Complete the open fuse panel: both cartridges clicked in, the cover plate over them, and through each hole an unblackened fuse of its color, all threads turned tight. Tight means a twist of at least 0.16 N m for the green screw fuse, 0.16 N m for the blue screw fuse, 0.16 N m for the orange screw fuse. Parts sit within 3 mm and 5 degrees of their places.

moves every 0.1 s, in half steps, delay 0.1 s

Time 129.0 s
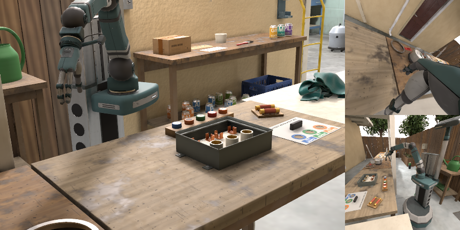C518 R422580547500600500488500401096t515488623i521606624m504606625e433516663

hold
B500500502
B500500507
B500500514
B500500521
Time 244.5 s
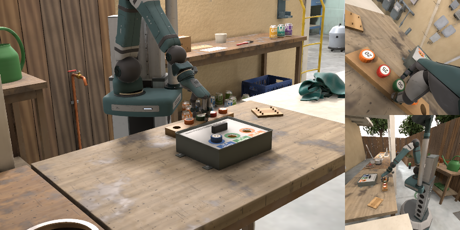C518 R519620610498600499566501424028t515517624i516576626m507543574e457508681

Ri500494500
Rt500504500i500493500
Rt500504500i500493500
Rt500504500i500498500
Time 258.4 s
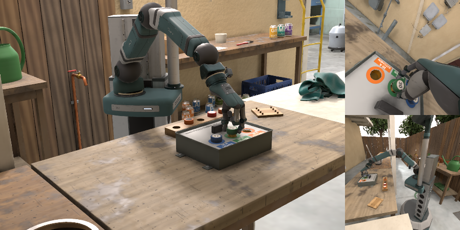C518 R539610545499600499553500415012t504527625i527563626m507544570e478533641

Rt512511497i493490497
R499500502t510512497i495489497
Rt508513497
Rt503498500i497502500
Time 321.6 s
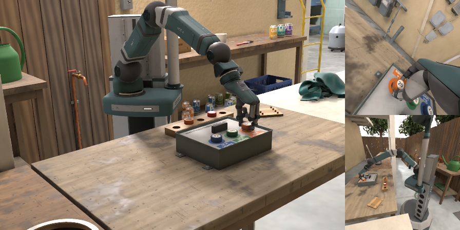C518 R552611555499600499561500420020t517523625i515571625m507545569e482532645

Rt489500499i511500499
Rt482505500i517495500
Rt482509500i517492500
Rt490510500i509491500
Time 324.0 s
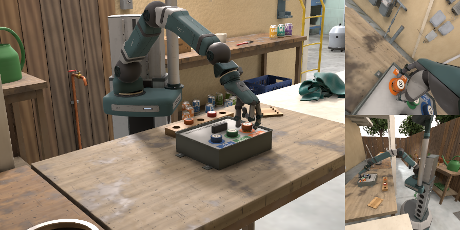C518 R552611555499600499561500420015t498526625i533567625m507545569e482532645

Rt506513499i496488498
Rt510513499i493488497
Rt510507500i493491498
Rt510506499i493492497
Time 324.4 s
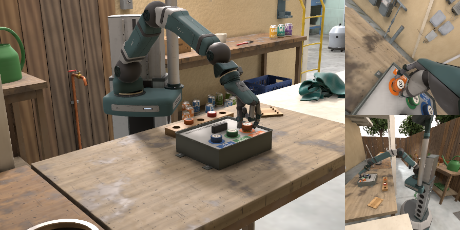C518 R552611555499600499561500420005t500533625i532562625m507545569e482532645

Rt511506499i493492497
R500500500t512506498i492492496
Rt513507498i491492497
Rt514508498i491492497
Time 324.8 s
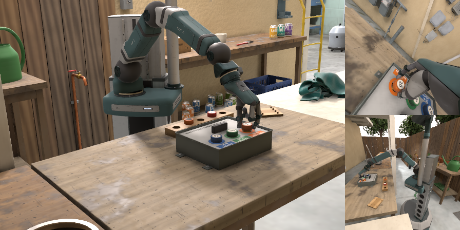C518 R552611555499600499561500420011t503529624i528565625m507545569e482532645

Rt514510497i491491497
Rt513511497i493489497
Rt511512497
Rt505499500i497501500
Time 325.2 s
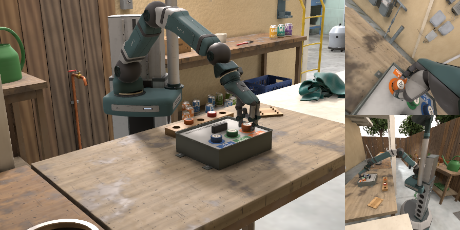C518 R552611555499600499561500420016t514525625i516568625m507545569e482532644

Rt503496500i499504500
Rt501495499i499504499
Rt495497499i505503499
Rt487501500i513499500
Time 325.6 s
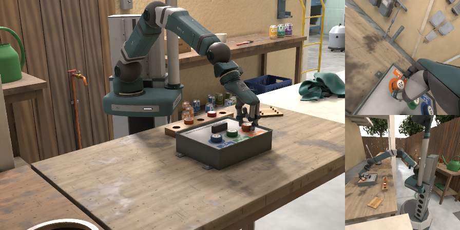C518 R552611555499600499561500420022t518521624i514572625m507545569e482532645

Rt481506500i518494500
Rt483509500i516492500
Rt492510500i507491500
Rt502511500i498489499
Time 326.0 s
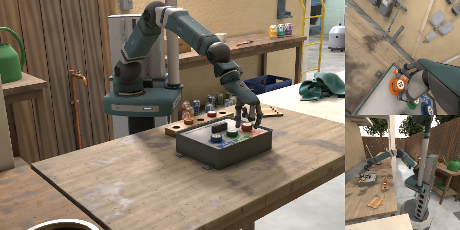C518 R552611555499600499561500420014t498527624i534567625m507545569e482532645

Rt509513499i493487497
Rt511508500
Ri494492498
Rt511506499i493493497
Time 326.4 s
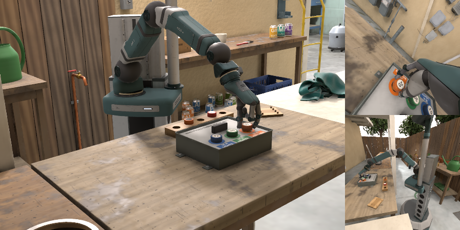C518 R552611555499600499561500420006t500532625i532561625m507545569e482532645

Rt512506499i492493497
Rt512507498i491493497
Rt513508498i491492497
Rt514509497i492491497
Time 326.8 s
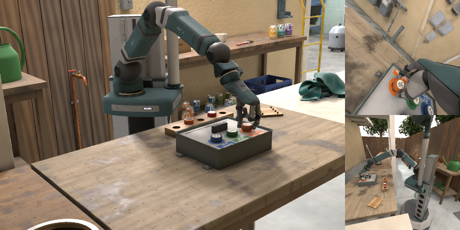C518 R552611555499600499561500420012t505528625i526566625m507545569e482532645

Rt513511497i493490497
Rt512512497i495489497
Rt506500499i495501499
Rt504497499i497503499
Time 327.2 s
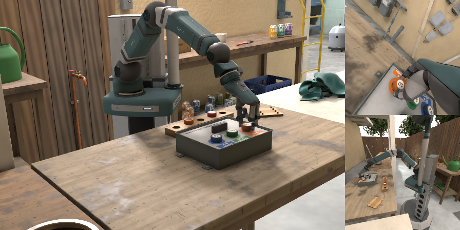C518 R552611555499600499561500420017t515525625i516568625m507545569e482532644

Rt502496499i498504499
Rt498496500i502503500
Rt490499500i509501500
Rt483504500i517496500
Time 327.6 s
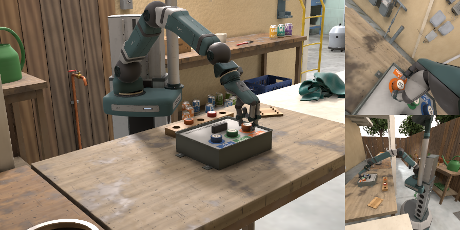C518 R552611555499600499561500420023t516521624i515573625m507545569e482532645

Rt481508500i518492500
Rt488510500i511491500
Rt498511500i502490499
Rt507513500i495488498
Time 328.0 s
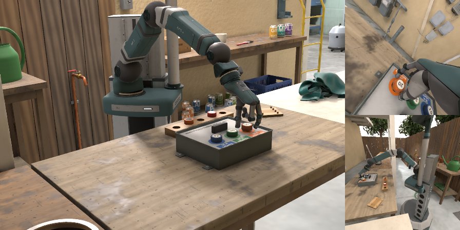C518 R552611555499600499561500420011t497528624i534565625m507545569e482532645

Rt510512499i493488497
Rt510506500i494492498
Rt509504499i493493497
Rt510504499i492493497
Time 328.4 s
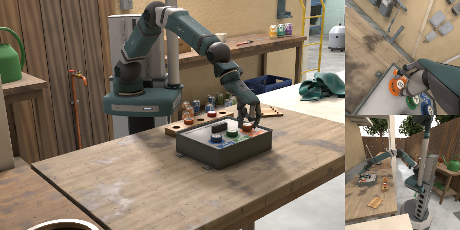C518 R552611555499600499561500420005t501533625i531562625m507545569e482532645

Rt512505498i492493497
Rt513506498i491493497
Rt514508498i491492497
Rt513509497i492491497
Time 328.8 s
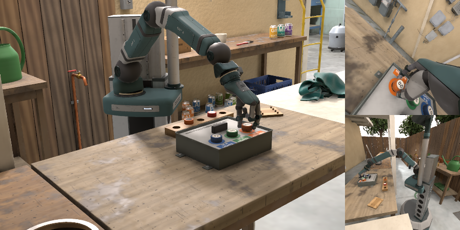C518 R552611555499600499561500420013t507528625i524566625m507545569e482532644

Rt512511497i494489497
hold
Rt505498500i497502500
R500500500t503495500i499504500
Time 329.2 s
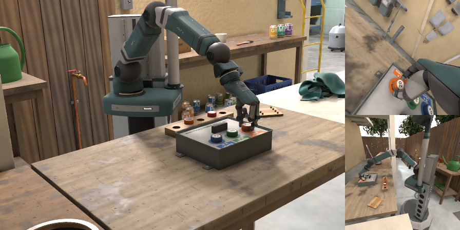C518 R552611555499600499561500420016t516525625i515569625m507545569e482532644

Rt501495500i500504500
Rt493497500i506502500
Rt485502500i514498500
Rt481507500i518494500
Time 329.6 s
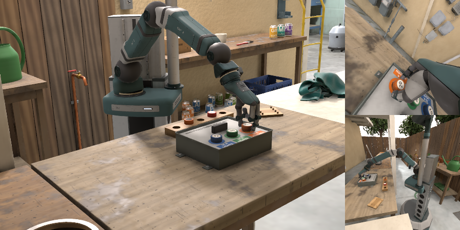C518 R552611555499600499561500420023t514521625i518572625m507545569e482532644

Rt485510500i514492500
Rt494510499i505491499
Rt504512499i497489498
Rt509513499i493487497
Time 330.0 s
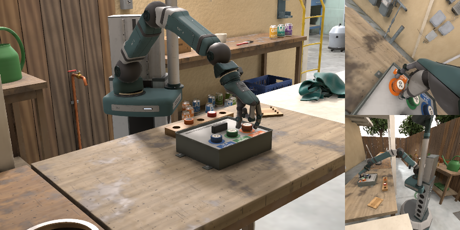C518 R552611555499600499561500420008t498531625i534563625m507545569e482532644

Rt510507500i494491498
Rt510507500i494492498
Rt511506499i493493497
Rt512506499i492493497
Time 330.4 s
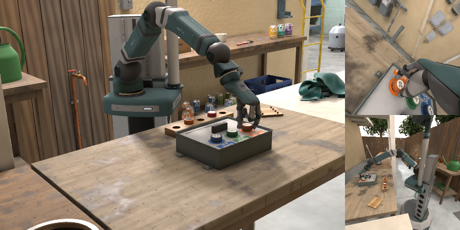C518 R552611555499600499561500420007t501531625i531562625m507545569e482532644

Rt513507498i491493497
Rt514508497i491492496
Rt514510497i492491497
Rt513511497i493490497
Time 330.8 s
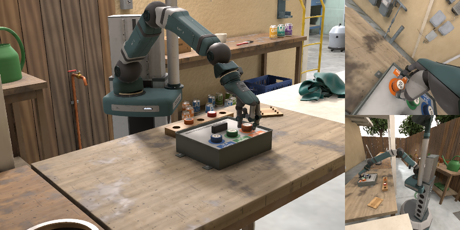C518 R552611555499600499561500420015t508526625i522567625m507545569e482532644

Rt511513497
Rt506500500i496501500
Rt504497500i498503500
Rt503496499i499504499
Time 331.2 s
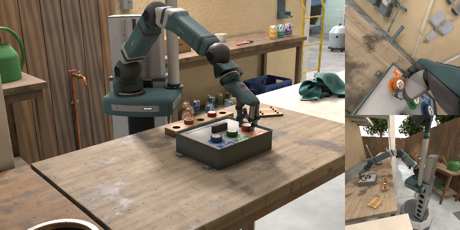C518 R552611555499600499561500420018t516524625i515569625m507545569e482532644

R500500500t497497499i503503499
Rt488500500i511500500
Rt481505500i517496500
Rt482509500i517492500
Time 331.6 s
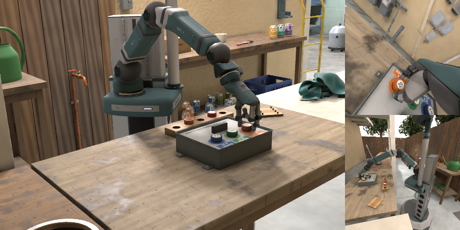C518 R552611555499600499561500420022t511521625i521572625m507545569e482532644

Rt490510500i509491500
Rt500511500i500490499
Rt508512499i494488498
Rt510512499i493488497
